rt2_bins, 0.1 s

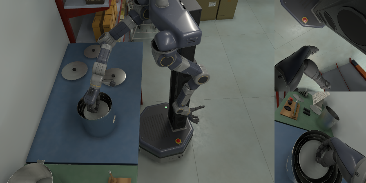R 482 223 988, 2 3 -100, 68 73 3, 15, tips 14 31 125, 24 61 125, 6 62 126, -10 43 55, -22 42 51. L -209 194 646, -98 -1 -19, -19 0 98, 96, tips 15 21 118, 21 -115 119, 4 -115 120, -13 -116 117, -28 -113 96. Base. Camera 342 1041 2051, -8 -63 -77, -98 21 -7

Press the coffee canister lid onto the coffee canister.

0 128 127 125 128 128 128 255 128 128 128 128 128 128 128 128 128 128 128 128 128 128 128 128 128 128 128 128 128 0 128 128 128 128 128 128 128 128 128 128 128 128 128 128 128 128 128 128
